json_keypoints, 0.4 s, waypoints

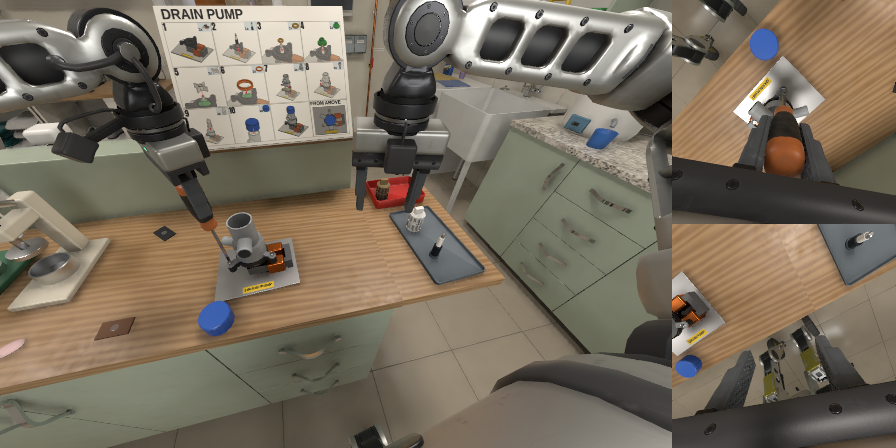R 353 -196 252, 0 0 -100, -41 -91 0, 66. L 472 89 235, -1 2 -100, 89 45 0, 29. Base. Head -20 44. Camera 117 -28 473, 68 -25 -69, -34 -94 0
{"right": {"points": [352.9, -196.5, 372.2, 370.9, -157.2, 252.3, 335.4, -235.5, 252.2]}, "left": {"points": [473.0, 86.8, 355.0, 494.2, 100.3, 235.1, 450.5, 78.3, 234.9]}, "base": [0.0, 0.0, 0.000], "head": [-0.350, 0.767]}

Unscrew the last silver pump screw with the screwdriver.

{"right": {"points": [352.8, -196.5, 372.3, 370.7, -157.2, 252.3, 335.3, -235.6, 252.2]}, "left": {"points": [471.6, 87.7, 355.4, 481.6, 85.7, 235.4, 464.0, 95.3, 235.5]}, "base": [-0.2, 0.0, 0.000], "head": [-0.348, 0.766]}
